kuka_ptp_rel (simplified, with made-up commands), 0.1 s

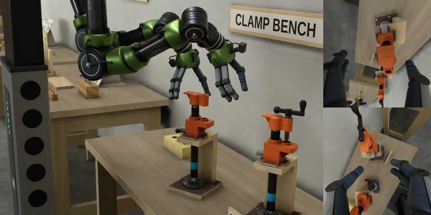R joints 52 -6 125 45 -87 100, 408 -495 414, 33 -27 -91, -84 -52 -15, 61, tips 0 -40 146, 12 38 147, -12 38 147. L joints -60 17 91 -30 -84 -103, 385 -248 354, -1 -28 -96, 97 23 -8, 126, tips 0 75 145, 12 -74 147, -12 -74 147. Torso joints 811. Base. Camera -356 -1674 736, 39 88 -26, 91 -41 0

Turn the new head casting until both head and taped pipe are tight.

R: GRIP(61.4)
L: PTP_REL {A1 -0.04, A2 0.22, A3 0.07, A4 1.40, A5 0.10, A6 -2.27}
